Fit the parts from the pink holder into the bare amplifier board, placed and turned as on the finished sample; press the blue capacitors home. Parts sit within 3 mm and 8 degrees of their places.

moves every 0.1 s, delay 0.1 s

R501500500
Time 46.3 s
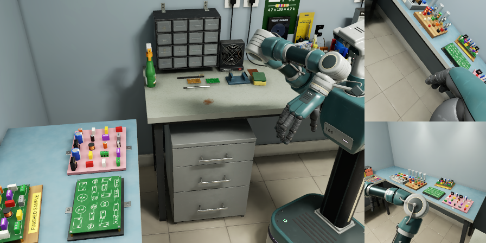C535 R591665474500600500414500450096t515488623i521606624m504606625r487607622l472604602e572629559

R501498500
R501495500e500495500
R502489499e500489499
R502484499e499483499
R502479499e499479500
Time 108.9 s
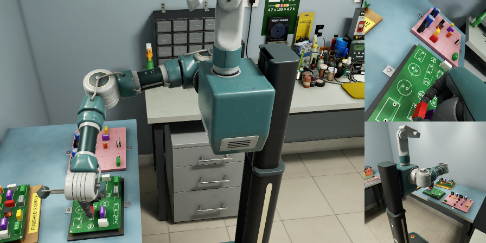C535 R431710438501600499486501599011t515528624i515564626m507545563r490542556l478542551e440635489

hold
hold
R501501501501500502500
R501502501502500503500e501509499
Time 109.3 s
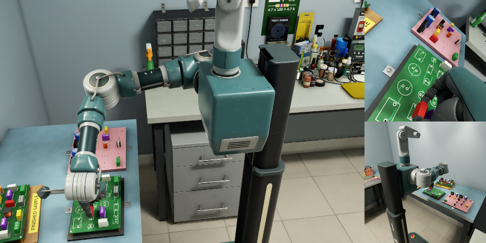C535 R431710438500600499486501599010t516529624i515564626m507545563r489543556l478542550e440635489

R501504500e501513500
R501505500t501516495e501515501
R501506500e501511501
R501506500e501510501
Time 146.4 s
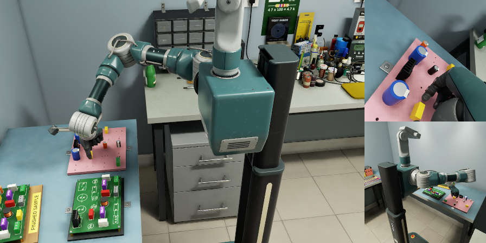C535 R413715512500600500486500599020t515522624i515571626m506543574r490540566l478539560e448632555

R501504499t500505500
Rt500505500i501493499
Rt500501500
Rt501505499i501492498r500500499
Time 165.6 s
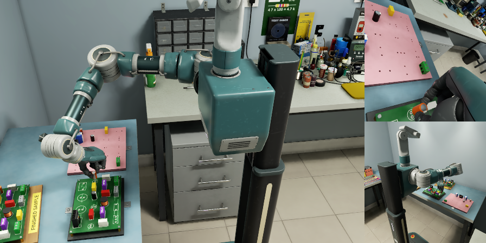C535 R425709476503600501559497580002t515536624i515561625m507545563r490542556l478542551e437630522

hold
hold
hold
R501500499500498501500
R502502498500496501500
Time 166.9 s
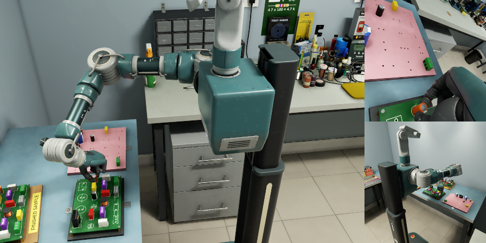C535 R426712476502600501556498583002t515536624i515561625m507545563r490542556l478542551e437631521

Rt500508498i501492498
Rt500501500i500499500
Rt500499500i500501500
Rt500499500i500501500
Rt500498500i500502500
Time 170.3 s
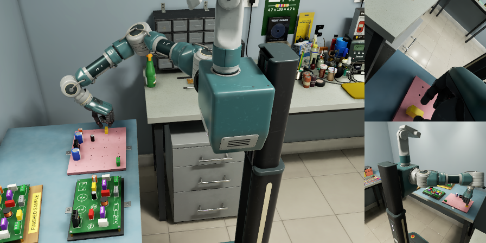C535 R420712553500600500599500515009t515529624i515564625m507544575r490540566l478539560e462628573

R502507499500501501500
R502510499
R502509499t500502500i500498500
R501507499t500504500i500496500
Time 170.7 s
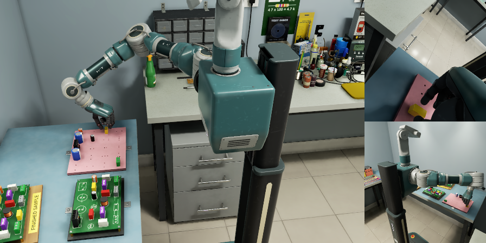C535 R421715553499600500599501514009t515529624i515564625m507544575r490540566l478539560e462629573

R501504499
Rt500504500i500496500
Rt500503500i501496500
Rt500503500i501496500
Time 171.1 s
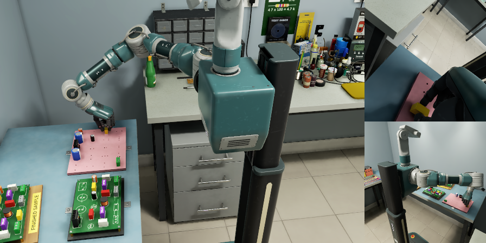C535 R421717553499600500599501514002t515534624i516559625m507544575r490540566l478539560e462630572

Rt500499500i500499500
Rt501506498i501494498m500500498r500500499l500500499
R501495500t502513496i502488495m500500497r500500497l501500497
R500487499t502517494i503485494m500500497
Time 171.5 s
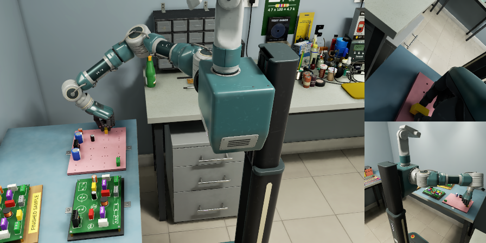C535 R421717553499600500599501514001t515534624i516557625m507544574r490540566l478539559e462630572

R501476497m500500497r500500497l501501497
R502467492i502485494m500500497r500500497l501500497
R506468480500500499500m500500497
R509476464m500500497r500500497l500500498e497489496
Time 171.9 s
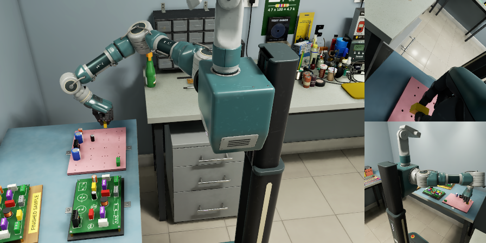C535 R421707551499600500599501514000t515535624i517557625m507544570r490540562l479540555e464627574

R513486447500501499500m500500497r500500497l500500498e489493489
R516494434e485495484
R518498428m500500497r500501497l500501498
R519500427500501499500
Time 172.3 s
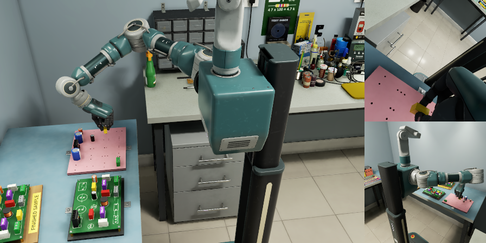C535 R427702526500600500599500514000t515535624i516557625m507544566r490540558l479540553e458623568

R519500427m500500497
R519500426
R519500426499501500500m500501498r500501499l500501499e474503460
R519500426499502499500e475503456
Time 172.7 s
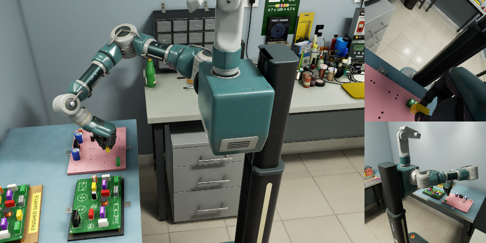C535 R434702501501600501599499513000t515535624i516557625m507544563r490541557l478541552e450624558

R519501426e477502452
R519501426r499502499
R519499427499501500500
R519499429
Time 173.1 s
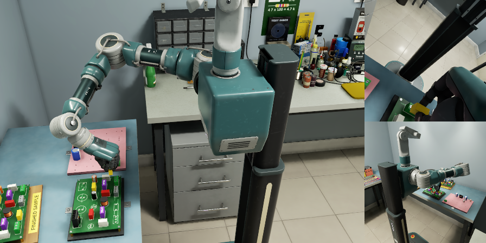C535 R443702468502600501599498511001t515535624i516557625m507545563r490543556l478542551e439626533

R516505439499501500500
R512512453
R508518471
R504521486
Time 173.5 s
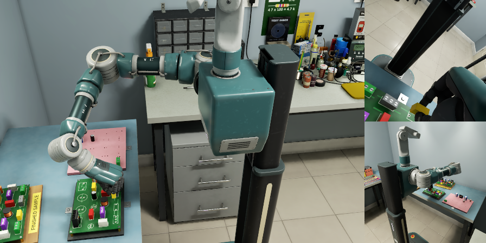C535 R448705450503600501599497510001t515535624i516557625m507545563r490543556l478542551e437629519

R502517496
hold
hold
hold
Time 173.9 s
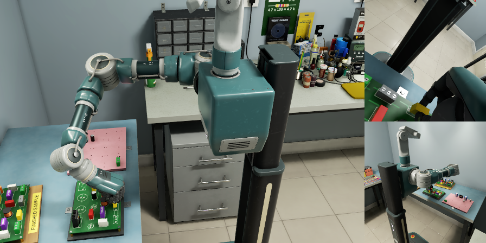C535 R448710448503600500599497510001t515535624i516557625m507545563r490543556l478542551e437633515

hold
R501501500
R502502500
R502504500
R502505499
R501507499
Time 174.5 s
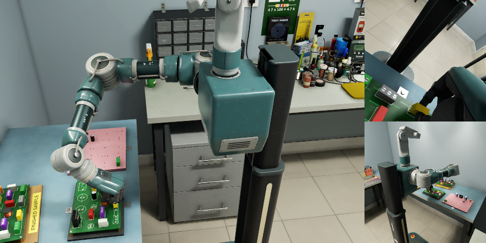C535 R449711448503600500599497510001t515535624i516557625m507545563r490543556l478542551e437634515

R501506499
R501504500
hold
Rt503515495
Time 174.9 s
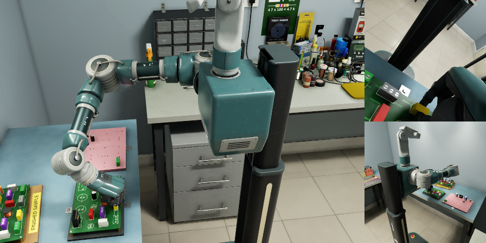C535 R449713448503600500599497510001t515535624i516557625m507545563r490543556l478542551e437635514

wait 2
Rt502509497i501492497
Rt500501500i500499500
Rt500499500i500501500
Rt500498500i500501500
Rt500498500i500502500
R501500499t501498500i500502500
hold
Rt500499500i499502500m500499503r500498502l500499502
Ri499503500m500499504r500499504l500499503
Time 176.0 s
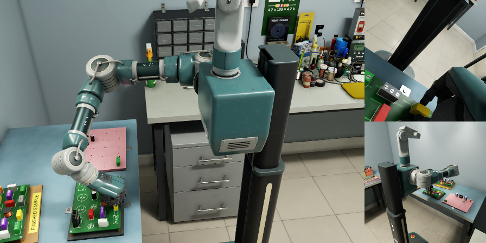C535 R449713448503600500599497510006t515532624i516560625m507545563r490543556l478542551e437635514

Rt500499500m499499508r500498507l501497504
R501497499l501499505
R501490499r500500504
R500484499t500498500i500501500m500500502r500500502l500500503
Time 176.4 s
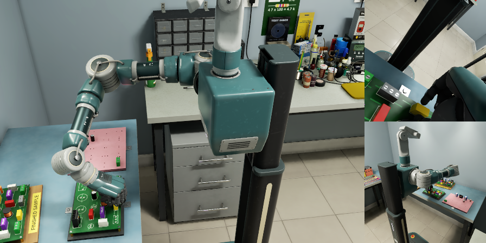C535 R449712448503600500599497510007t515531624i515564625m506544571r490541563l478539557e437634515

R500481500m500500502r500500502
R500485506m500500502l500500502
R499491517m500500502r500500502
R497497533m500500502r500499501l501500501
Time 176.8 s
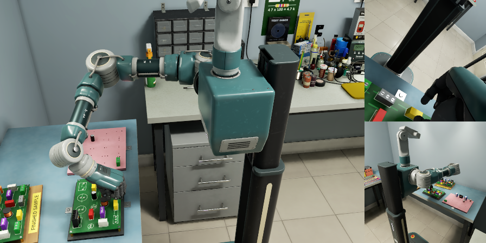C535 R448706449502600500599498510009t515529624i515565625m506543572r490541565l478539559e437631516

R495500552500499500500e506492544
R493500565500498501500
R492500571500498501500
R493500572500498501500
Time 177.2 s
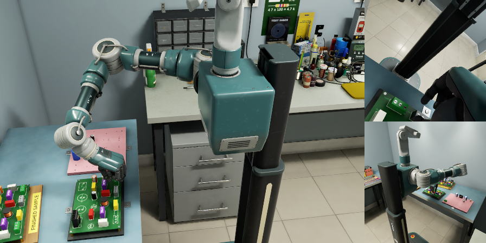C535 R445706475501600499599499512009t515529624i515565625m506543574r490540566l479539559e441627539

R493500570
R494502562501498501500
R495507547
R497511530e510501516
